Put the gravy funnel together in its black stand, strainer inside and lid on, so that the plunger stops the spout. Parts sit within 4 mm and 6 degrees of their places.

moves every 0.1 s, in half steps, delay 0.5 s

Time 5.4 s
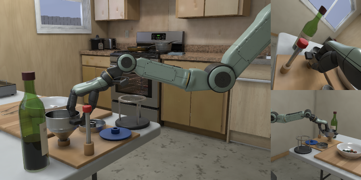C512 R450569467474596494406474477002t520543649i527567650m505562650r484565646e577534483

R509438509
R523434524502500498500m501491495
R539432540
R553436556500500498500
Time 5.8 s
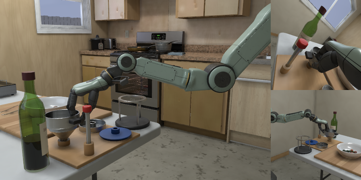C512 R450566467475597494406474477000t520548648i526568650m505561649r484565646e576534483

R562442565500500498500
R566452571
R568458571502500498500
R571464572502500496500
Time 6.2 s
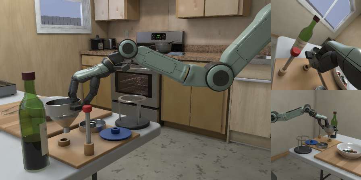C512 R454553471476597494406475477000t521548648i527568650m506561650r484564646e576534485

R571466574
R571470576500500496500
R573474576
R573478576502498496500
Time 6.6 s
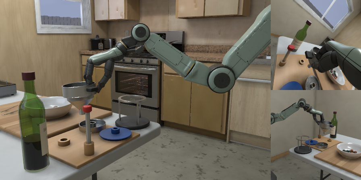C512 R467541485477597495406476477000t521548648i527568650m506561649r484564646e582538492

R573482576
R573486578502500496500t501530486r500495498
R573494576
R568502571
